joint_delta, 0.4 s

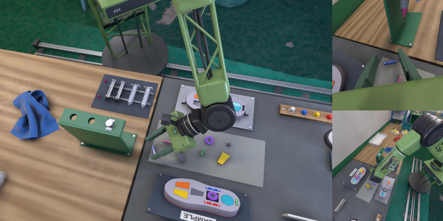R joints 1 50 96 116 -67 143, 888 -208 47, -12 -82 -55, -99 14 0, 51. Torso joints 570. Base. Camera 1100 -223 723, -41 15 -90, 45 89 -5

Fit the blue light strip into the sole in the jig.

R500501501497501502500 B500500500
